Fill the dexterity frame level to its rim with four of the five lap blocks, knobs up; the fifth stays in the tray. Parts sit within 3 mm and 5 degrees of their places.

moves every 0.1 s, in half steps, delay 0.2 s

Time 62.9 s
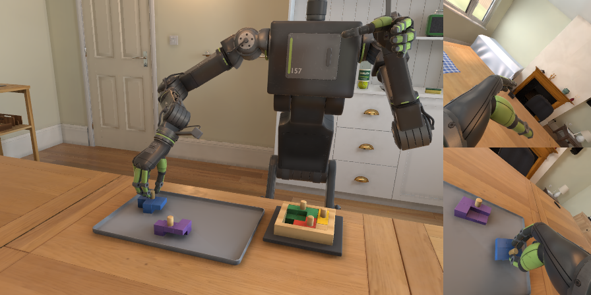C517 R453602473497600496436495424019t515531624i524564625m506566625r490540566l479539559e457547570 L576496436414517451451502587096t515512623i521394624m504394625r487393622l472396602e633560485

Rt500501500i500499500m500498500
Rt500504499i499497499m500498499r500500499l500500499
Rt501509497i499495498m500497498r500500497l501500497
Rt500506498i499496499m500498499
Rt501506498m500498499r500500497l501500497
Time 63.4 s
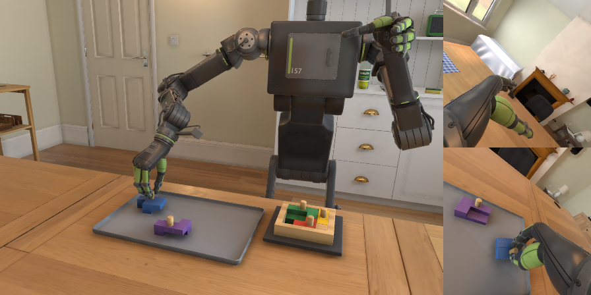C517 R453602473497600496436495424009t515534624i523558625m506560625r490540566l479539559e457547570 L576496436414517451451502587096t515512623i521394624m504394625r487393622l472396602e633560485

Rt501506498i499496499m500497499r500500497l501500497
Rt501507498r500500497
Ri499495498m500496499r500500497l500500498
Rr500500497l500500498
Rt501508498
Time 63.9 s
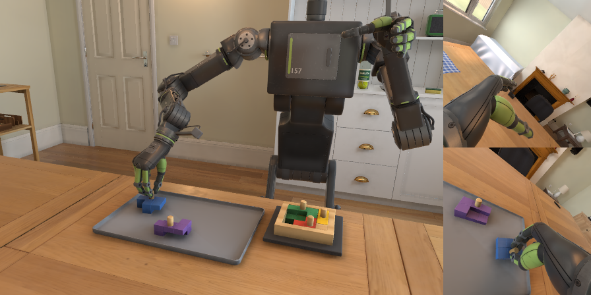C517 R453602473497600496436495424008t515536624i523558625m506559624r491540561l480539555e457547570 L576496436414517451451502587096t515512623i521394624m504394625r487393622l472396602e633560485

R504488500r500501498l500501498
R504476500t501509498
R502456502t501509497r499501498
R502442502r499501499l500501499
R508436498500496500500m499496498
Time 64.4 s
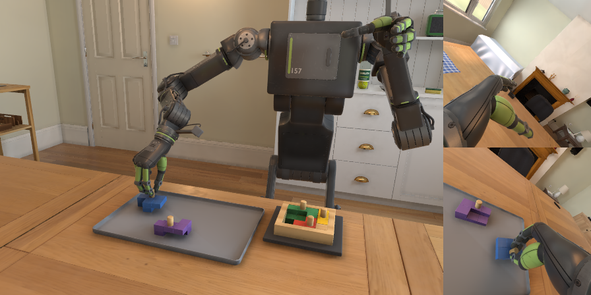C517 R453600473497600496436495424007t515536624i523557625m506559625r491540558l479540552e457546570 L576496436414517451451502587096t515512623i521394624m504394625r487393622l472396602e633560485

R520438489500490500500t501509497i499495498r500502499l500501499
R537452478500482500500
R555468469500474500500m500496498l500501500
R570480461500466500500t500510497i499495498
